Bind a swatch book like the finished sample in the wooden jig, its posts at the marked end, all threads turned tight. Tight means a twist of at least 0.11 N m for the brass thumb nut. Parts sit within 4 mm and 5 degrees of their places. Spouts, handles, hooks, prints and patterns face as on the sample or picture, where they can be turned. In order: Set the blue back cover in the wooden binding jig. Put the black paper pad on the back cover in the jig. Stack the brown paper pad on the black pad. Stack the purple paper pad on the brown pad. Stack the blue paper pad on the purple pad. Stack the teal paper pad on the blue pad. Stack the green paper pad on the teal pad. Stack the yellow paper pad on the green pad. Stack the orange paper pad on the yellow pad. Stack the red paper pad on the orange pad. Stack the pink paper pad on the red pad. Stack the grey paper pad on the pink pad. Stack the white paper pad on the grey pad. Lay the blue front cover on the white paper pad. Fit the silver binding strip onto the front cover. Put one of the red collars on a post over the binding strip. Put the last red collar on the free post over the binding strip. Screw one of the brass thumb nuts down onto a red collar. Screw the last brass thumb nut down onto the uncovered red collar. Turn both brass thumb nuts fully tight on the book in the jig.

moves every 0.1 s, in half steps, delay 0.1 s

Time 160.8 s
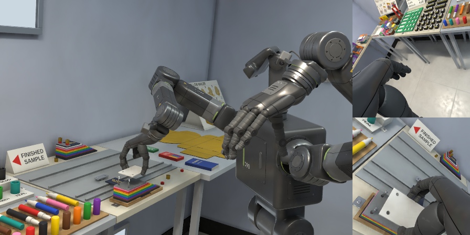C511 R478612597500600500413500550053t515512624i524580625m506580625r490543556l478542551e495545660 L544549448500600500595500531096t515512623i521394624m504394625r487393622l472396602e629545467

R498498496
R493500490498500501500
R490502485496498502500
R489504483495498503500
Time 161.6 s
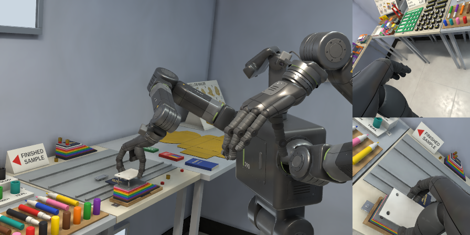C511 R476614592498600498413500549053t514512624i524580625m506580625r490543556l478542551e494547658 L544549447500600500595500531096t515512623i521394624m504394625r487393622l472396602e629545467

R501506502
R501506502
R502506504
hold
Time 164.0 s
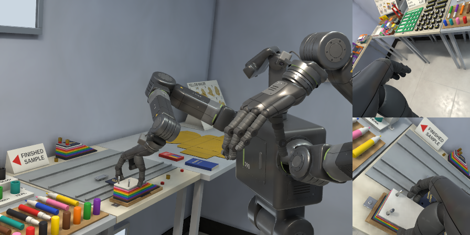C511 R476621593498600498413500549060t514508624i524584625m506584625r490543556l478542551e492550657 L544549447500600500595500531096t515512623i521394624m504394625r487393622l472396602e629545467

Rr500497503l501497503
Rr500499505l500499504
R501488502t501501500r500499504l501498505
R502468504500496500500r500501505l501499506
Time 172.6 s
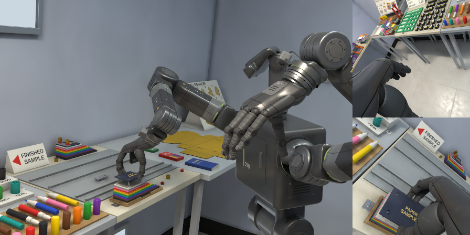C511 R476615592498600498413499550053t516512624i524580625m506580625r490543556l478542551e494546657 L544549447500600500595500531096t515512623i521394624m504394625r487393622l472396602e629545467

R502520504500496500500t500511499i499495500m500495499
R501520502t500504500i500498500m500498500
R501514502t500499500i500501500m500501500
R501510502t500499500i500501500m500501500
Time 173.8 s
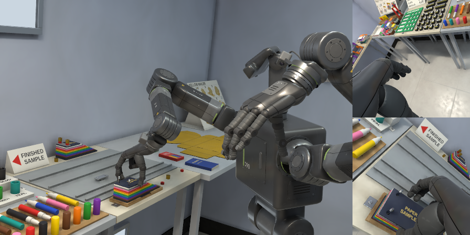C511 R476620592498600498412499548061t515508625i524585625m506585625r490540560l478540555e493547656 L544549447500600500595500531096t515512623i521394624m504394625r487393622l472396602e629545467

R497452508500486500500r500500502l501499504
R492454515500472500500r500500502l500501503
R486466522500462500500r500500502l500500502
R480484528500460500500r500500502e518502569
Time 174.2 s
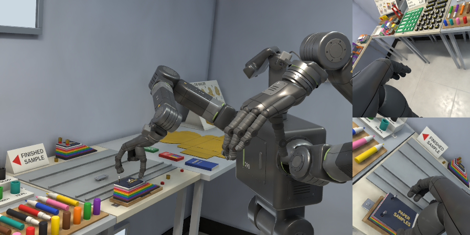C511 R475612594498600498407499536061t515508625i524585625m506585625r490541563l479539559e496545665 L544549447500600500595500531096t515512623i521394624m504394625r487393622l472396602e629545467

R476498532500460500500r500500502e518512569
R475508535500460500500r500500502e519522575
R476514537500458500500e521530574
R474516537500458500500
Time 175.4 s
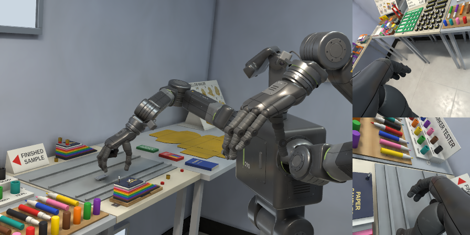C511 R460618614500600499412500452061t515508625i524585625m506585625r490540566l478539559e511562700 L544549448500600500595500531096t515512623i521394624m504394625r487393622l472396602e629545467

R472516538501460502500e520512523
R470516539501458502500e516514519
R469516542500458500500
R467520545500458500500
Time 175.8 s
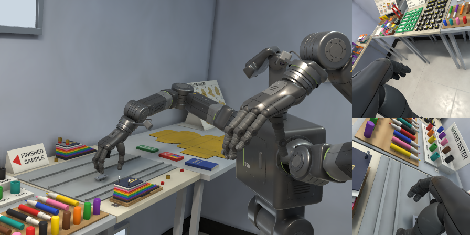C511 R454621621500600499430499429061t515508625i524585625m506585625r490540566l478539559e514565704 L544549448500600500595500531096t515512623i521394624m504394625r487393622l472396602e629546467

R467518545501464502500
R469518540501470502500
R478512529501480502500
R491506513500490500500
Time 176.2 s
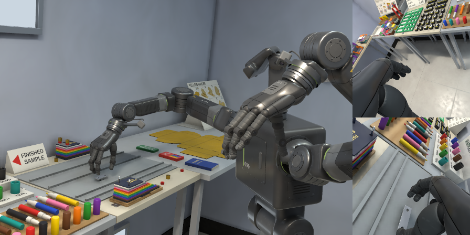C511 R447625630500600499448499415061t515508625i524585625m506585625r490540566l478539559e514568705 L544549448500600500595500531096t515512623i521394624m504394625r487393622l472396602e629545467

hold
hold
hold
hold
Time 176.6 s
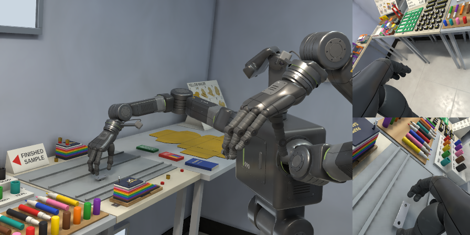C511 R447626630500600499450499413061t515508625i524585625m506585625r490540566l478539559e514569704 L544549448500600500595500531096t515512623i521394624m504394625r487393622l472396602e629545467

R500510500
R500522500
R500530500
R502528499t500503500i500497500m500497500
R501518502t500505500i500495500m500495500
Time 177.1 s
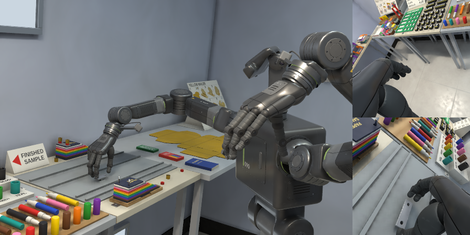C511 R447630630500600499450499413061t515508625i524585625m506585625r490540566l478539559e513570704 L544549448500600500595500531096t515512623i521394624m504394625r487393622l472396602e629545467

hold
R499500503t500504500i500495500m500495500
Rt500503500i500499500m500499500
Rt500508499i499497500m500497499r500500498l500501498
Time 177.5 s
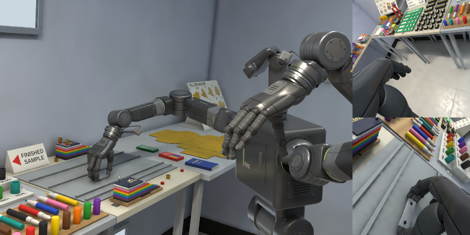C511 R447632630500600499450499413055t515510625i524581625m506581626r490540566l478539559e513570704 L544549448500600500595500531096t515512623i521394624m504394625r487393622l472396602e629545467

R500496500t500514499i499495500m500495499r500500497l501500497
R500476500500502500500l501501497
R500450500500506500500t501514499i500492499m500493499r500500497l501501497
R500426500500520500500m500492499r500500497e512472505 Le500500500
R502414499500534500500l500500498e513464505
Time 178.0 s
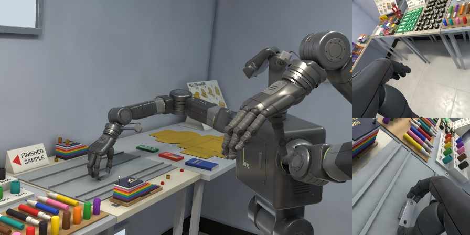C511 R446626630500600499447499415053t515512625i524581626m506581625r490540562l479540556e514568705 L544549448500600500595500531096t515512623i521394624m504394625r487393622l472396602e629545467

R504416498500540500500r500500497l500500498
R506428495500542500500
R508444489502542499500r500501497l500501498
R511456481502542499500
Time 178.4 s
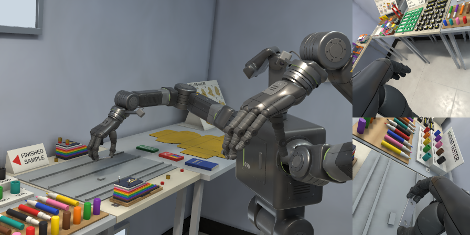C511 R447610630500600499426499433053t515512625i524580625m506580626r490540559l479540553e516562705 L544549448500600500595500531096t515512623i521394624m504394625r487393622l472396602e629545467

R516466474500542500500
R520474468500544500500r499501498l500501498
R524482463500544500500
R526490458500542500500e479464466
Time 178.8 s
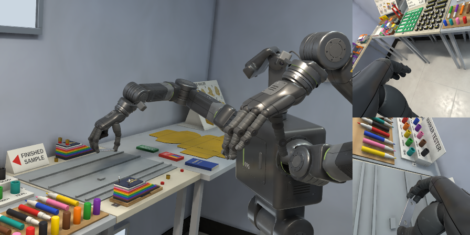C511 R451604624500600500409500458053t515512625i524580625m506580626r490542557l478541551e514557701 L544549448500600500595500531096t515512623i521394624m504394625r487393622l472396602e629545467

R529494455500542500500e474460457
R530498452500542500500e471456445
R532500451500542500500
R532500451500542500500
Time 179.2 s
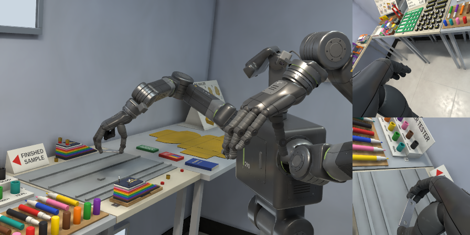C511 R456603615499600500401499486053t515512625i524580625m506580626r490542556l478542551e508548691 L544549448500600500595500531096t515512623i521394624m504394625r487393622l472396602e629546467

R532500451500544500500
R533506450499544498500
R534510447499542498500
R534516447500542500500e474472406
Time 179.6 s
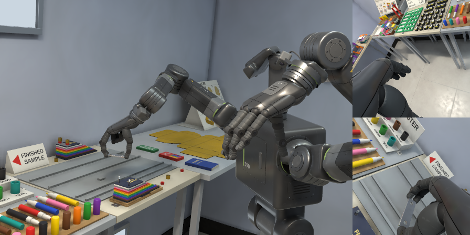C511 R463604604500600500401500516053t515512625i524580625m506580626r490542556l478542551e502542675 L544549447500600500595500531096t515512623i521394624m504394625r487393622l472396602e629545467

R537524444500542500500e475478399
R538528441500540500500e476488398
R534530447500532500500e481498411
R525526461500522500500
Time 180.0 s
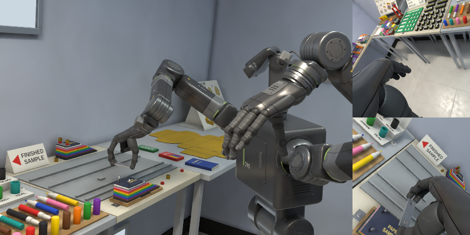C511 R470609592500600501410499543053t515512625i524580625m506580626r490542556l478542551e497539655 L544549447500600500595500531096t515512623i521394624m504394625r487393622l472396602e629545467

R515516481497512499500
R506504495
hold
R501498502500500500500
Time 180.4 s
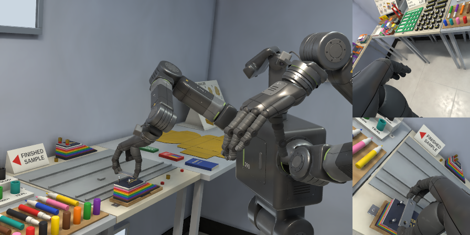C511 R473612588500600500413500550053t515512625i524580625m506580626r490542556l478542551e496540651 L544549447500600500595500531096t515512623i521394624m504394625r487393622l472396602e629545467

R501498502
R499498498
R494500492
R493502486500502500500
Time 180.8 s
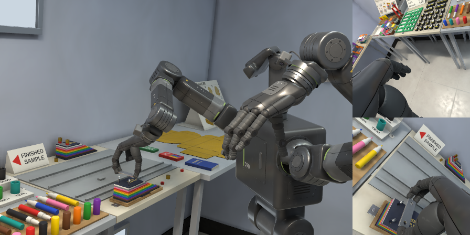C511 R473612588500600500413500550053t515512625i524580625m506580626r490542556l478542551e496540650 L544549447500600500595500531096t515512623i521394624m504394625r487393622l472396602e629545467

R493504486
R495504489
hold
R500502500
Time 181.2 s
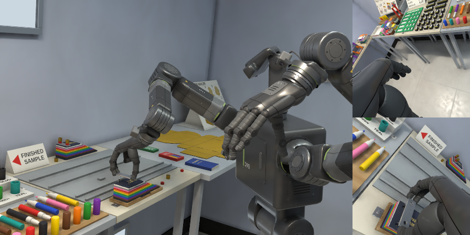C511 R471613585500600500414500550053t515512625i524580625m506580626r490542556l478542551e495541647 L544549447500600500595500531096t515512623i521394624m504394625r487393622l472396602e629545467

R501504502
R501506502
R499508503
hold
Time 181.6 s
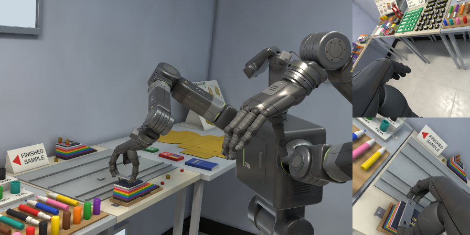C511 R471614584500600500414500550053t515512625i524580625m506580626r490542556l478542551e495542647 L544549447500600500595500531096t515512623i521394624m504394625r487393622l472396602e629545467

R502502504
hold
hold
hold
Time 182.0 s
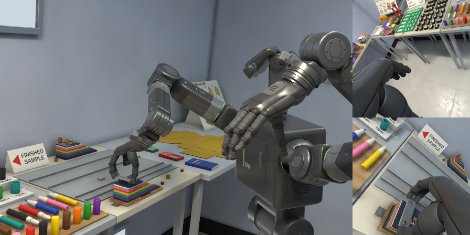C511 R471615585500600500414500550053t515512625i524580625m506580626r490542556l478542551e495542647 L544549447500600500595500531096t515512623i521394624m504394625r487393622l472396602e629545467

R501504502
R501510502t501511499i499495500m500495499r500501500
R501514502t500504500i500498500m500498500
R501512502t500499500i500501500m500501500r500499500
R501510502t500499500i500501500m500501500r500499500
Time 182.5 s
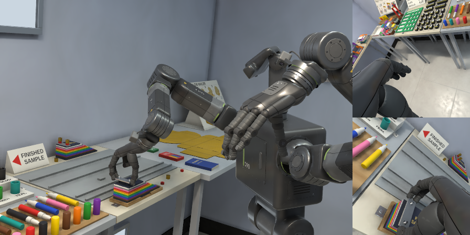C511 R471617585500600500414500550054t516511625i524581625m506581626r490542556l478542551e494543646 L544549447500600500595500531096t515512623i521394624m504394625r487393622l472396602e629545467

R503506501t500498500i500502500m500502500
Rt500498500i500502500m500502500
Rt500497500i500503500m500503500
Rt500499500r500499502l500499501
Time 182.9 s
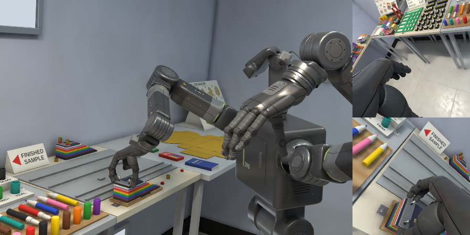C511 R471619584500600500414500550059t516509625i524583625m506583626r490541556l478542551e494544646 L544549447500600500595500531096t515512623i521394624m504394625r487393622l472396602e629545467

Rr500499504l501498505
Rr500499507l500499504
R499488503l501498504
R499468503l500499504
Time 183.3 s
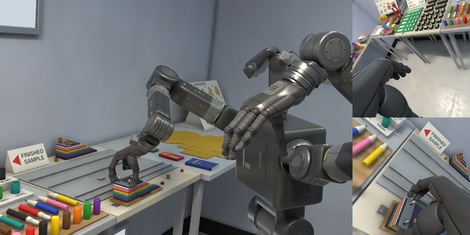C511 R471619584500600500414500550062t515508625i524585625m506585626r490540561l478540555e494544646 L544549447500600500595500531096t515512623i521394624m504394625r487393622l472396602e629545467

R501452502r500500502l501499504e513474505
R502448504r500500502e516470501
R502460504r500500502e511480504
Rr500500502l500500501
